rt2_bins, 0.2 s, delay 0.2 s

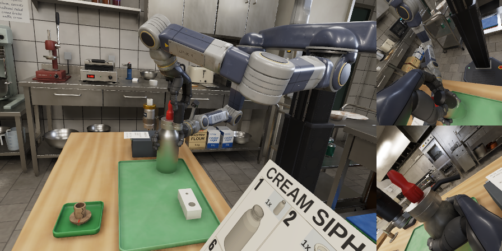R 481 22 957, 28 94 -18, 96 -28 2, 62, tips 15 11 124, 21 92 126, 5 83 125, -13 89 121, -27 95 107. L 464 52 1096, 0 0 -100, 76 65 0, 25, tips 16 -27 124, 24 -68 125, 6 -67 125, -10 -43 56, -22 -42 51. Base. Camera 664 758 1266, -30 -90 -30, -95 29 9

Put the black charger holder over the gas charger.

0 128 128 128 128 128 128 131 129 128 127 128 128 128 128 128 128 128 128 128 129 131 128 128 128 128 128 128 127 177 128 134 129 128 124 128 128 125 128 128 128 128 128 128 128 128 128 128
